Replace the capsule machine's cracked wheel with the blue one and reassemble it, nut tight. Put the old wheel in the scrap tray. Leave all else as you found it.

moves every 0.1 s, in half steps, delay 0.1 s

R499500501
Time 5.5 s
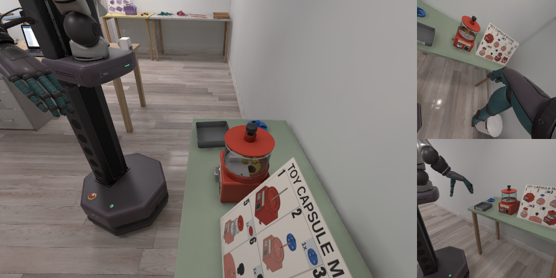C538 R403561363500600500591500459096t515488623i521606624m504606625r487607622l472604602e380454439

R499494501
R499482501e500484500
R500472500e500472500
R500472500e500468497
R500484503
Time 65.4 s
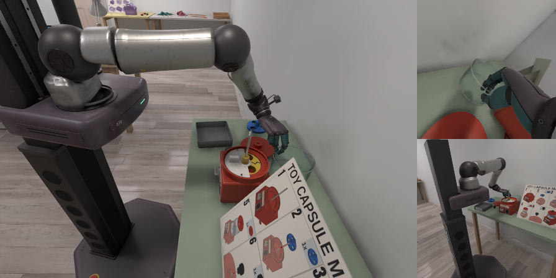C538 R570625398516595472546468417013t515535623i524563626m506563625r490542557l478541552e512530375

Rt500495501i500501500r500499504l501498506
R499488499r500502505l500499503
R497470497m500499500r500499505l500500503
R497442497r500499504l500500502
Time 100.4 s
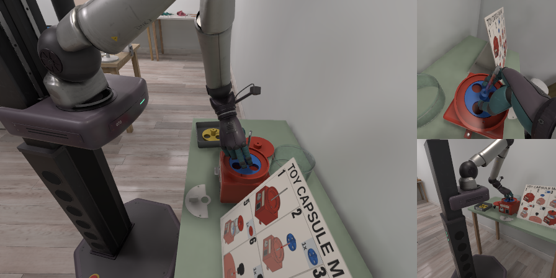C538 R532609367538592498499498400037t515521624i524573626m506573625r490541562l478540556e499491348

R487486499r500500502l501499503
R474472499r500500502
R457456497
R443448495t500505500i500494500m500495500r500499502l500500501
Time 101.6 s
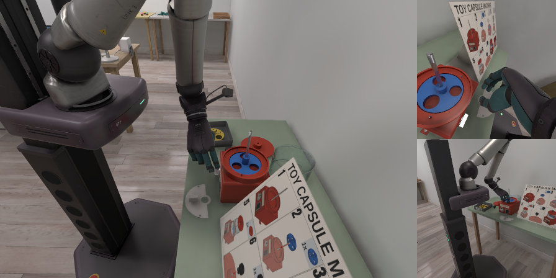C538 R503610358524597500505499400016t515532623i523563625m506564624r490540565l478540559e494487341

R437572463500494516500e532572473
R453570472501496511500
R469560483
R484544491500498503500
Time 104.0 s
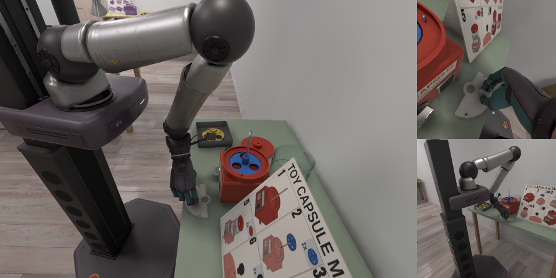C538 R491638351514599501509500400010t515534624i523560625m506558626r490540566l479539559e505514338

Ri500496500m500501499
Ri500496500m500501499
Rt500507498i500499499m500496498
Rt501516495i499497498m500492497r500500498l500500498
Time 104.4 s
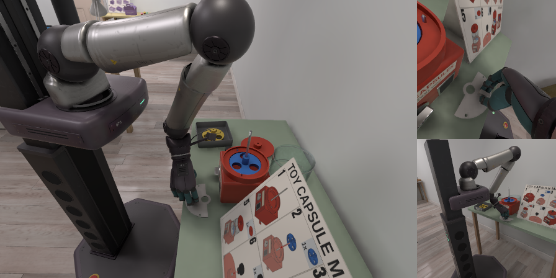C538 R491638351514599501509500400009t515533624i524556625m506558625r490540566l479539559e505514338

Rt502523492i498493497m499489496r500500497
Ri498491497l501500497
Rm499490496r500500497
Rr500500497l501500498
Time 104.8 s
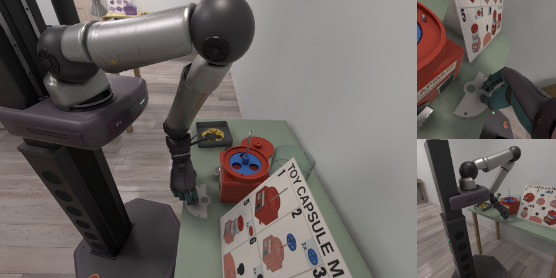C538 R491638351514599501509500400006t516536624i523557625m506556625r490540563l479539557e505514338

Rm500490495l500500498
Rr500500497l500500498
hold
Rr500501497l500501498
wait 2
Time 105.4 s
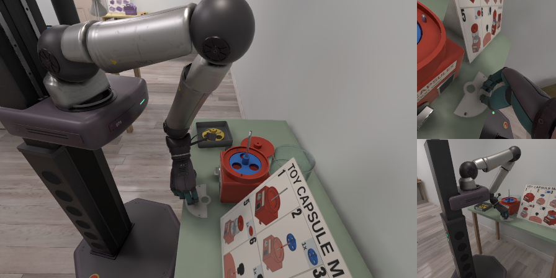C538 R491638351514599501509500400006t516535624i523557625m507556625r490541558l479540553e505514338

R500500500r500501498l500501498
hold
hold
Rr499501499l500501499
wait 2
R499480499
R499458499
R500426500e473418492
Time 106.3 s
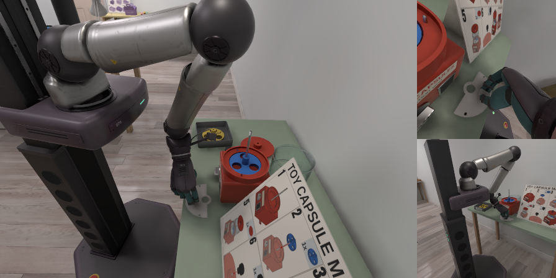C538 R492636351514599501509500400006t516536624i523557625m507556625r490542556l478542551e504511338

R501402501e455394490
R509386505500502500500e440374492
R515378508e423364499
R523378513500502500500e411364507
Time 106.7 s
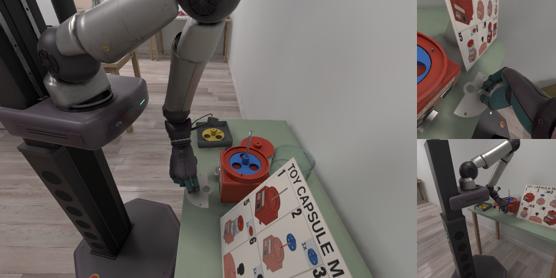C538 R493619352514599501509500400006t516536624i523557625m507556625r490542556l478542551e494490337

R529378515500502500500e402372512
R538382520500504500500e398386516
R547388525
R560396532500504500500
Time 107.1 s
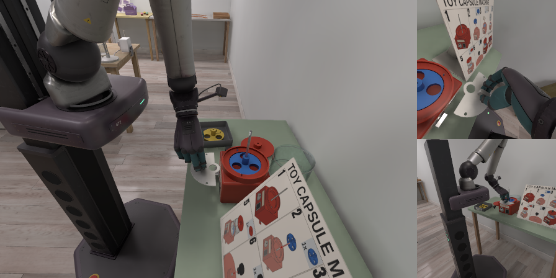C538 R499597355514599501507500400006t516536624i523557625m507556625r490542556l478542551e476468339

R567402536500506500500
R576410541501506501500
R579422543501506501500
R576440541500506500500
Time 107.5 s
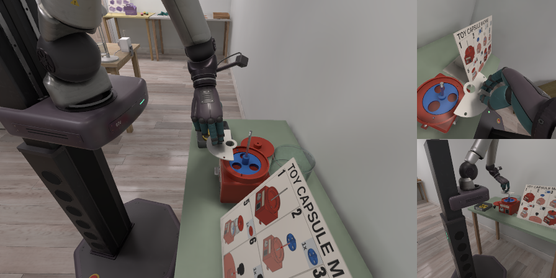C538 R511580361514599500504500400006t516536624i523557625m507556625r490542556l478542551e468461343

R566460534501506499500
R544484523
R526504513
Rt501519493m498489495r500501500
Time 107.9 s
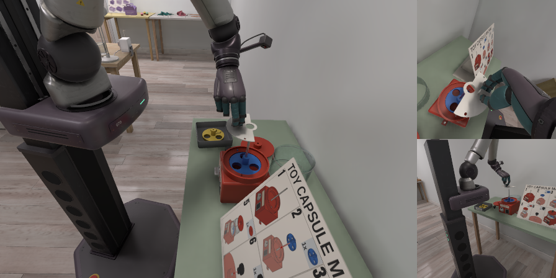C538 R523573367513599500500500400006t516536624i523557625m507556625r490542556l478542551e472463345

hold
hold
R497500500
hold
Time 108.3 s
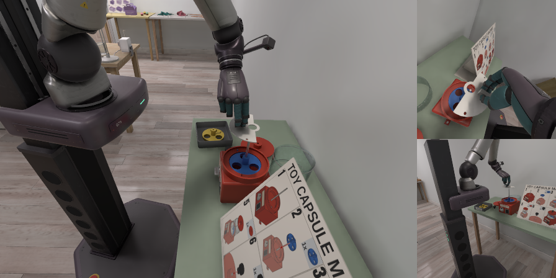C538 R524574368514599500500500400005t516535624i523557625m505555625r490543556l478542551e473464345

R499502499
R497512497497494500500
R496526496496490499500
R496538496493486499500
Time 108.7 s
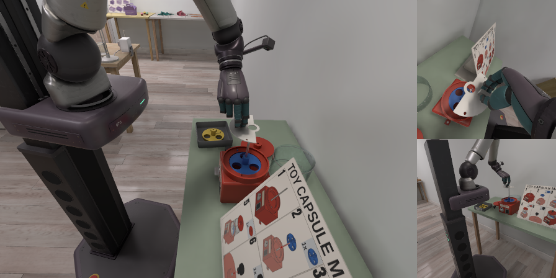C538 R524576368514599500502500400005t516535624i523557625m505555625r490543556l478542551e474465345

R496548496494486498500
R496562499496488499500e548540500
R496574499
R497582497t500519493
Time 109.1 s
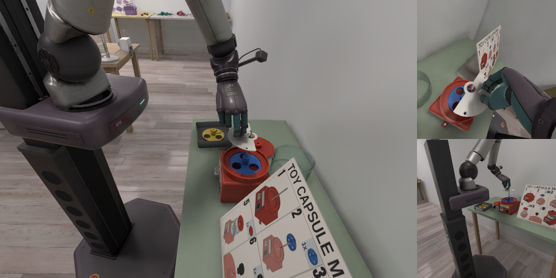C538 R523587367514599498510496401005t516535624i523557625m505555625r490543556l478542551e482471345

R497580497
R499564499
R497544500
R497524500
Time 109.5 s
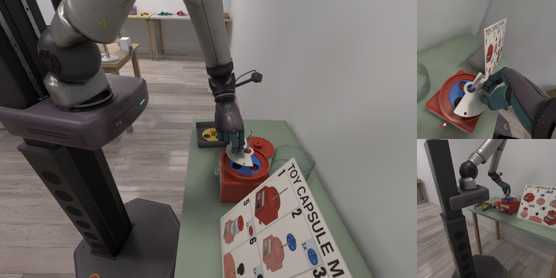C538 R523599367514599498511496401005t515535624i523557625m505555625r490543556l478542551e491480347

hold
hold
R499498499
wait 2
R499500499499502501500
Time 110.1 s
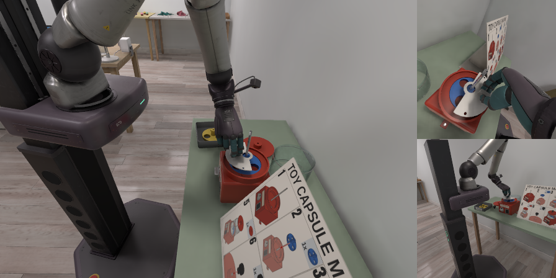C538 R523601367515599498511496401005t515535624i523557625m505555625r490543556l478542551e492481347

R499504499
R499508499500502503500
R499508499500502503500t499519493m501489494
R499508499
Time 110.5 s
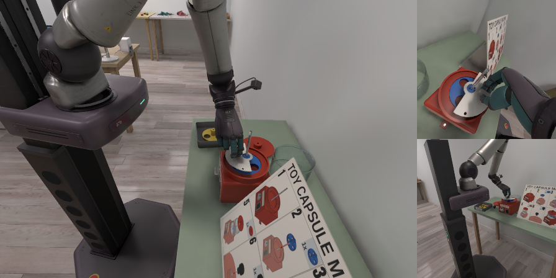C538 R523602367513599497509496401005t515535624i523557625m505555625r490543556l478542551e493482347

R499510499
R499512499
R499512499
R499512499
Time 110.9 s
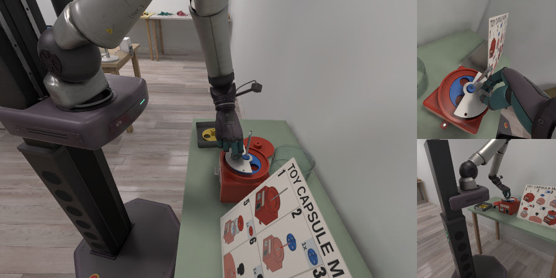C538 R523605367512599497509496400006t515535624i523556625m508555625r490543556l478542551e494484347

R497512497
R497512497
R497510500
R497510500
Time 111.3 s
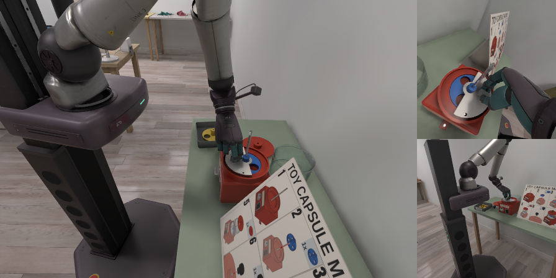C538 R523607367513599497509496400006t515535624i523556625m508555625r490543556l478542551e496486348

R497512500
R497512497
R499498499
hold
